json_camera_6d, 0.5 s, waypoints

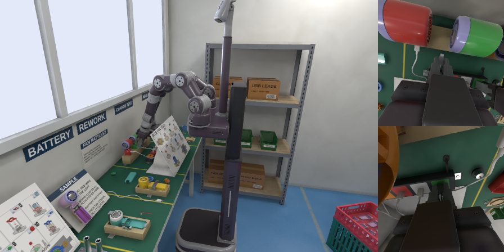R -243 137 1676, 24 93 28, 20 -33 92, 15. L -344 137 1515, -34 86 38, 21 -33 92, 11. Base. Camera 744, 2 -94 -33
{"right": {"position": [-0.243, 0.137, 1.676], "rotation": [-0.951, 0.168, 0.260, 0.195, -0.327, 0.925], "gripper": 0.015}, "left": {"position": [-0.344, 0.137, 1.515], "rotation": [-0.915, -0.398, 0.068, 0.210, -0.325, 0.922], "gripper": 0.011}, "base": [0.000, 0.000, 0.000]}

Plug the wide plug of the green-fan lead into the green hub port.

{"right": {"position": [-0.242, 0.134, 1.675], "rotation": [-0.950, 0.171, 0.261, 0.195, -0.328, 0.924], "gripper": 0.028}, "left": {"position": [-0.343, 0.136, 1.514], "rotation": [-0.915, -0.398, 0.068, 0.210, -0.326, 0.922], "gripper": 0.000}, "base": [0.000, 0.000, 0.000]}
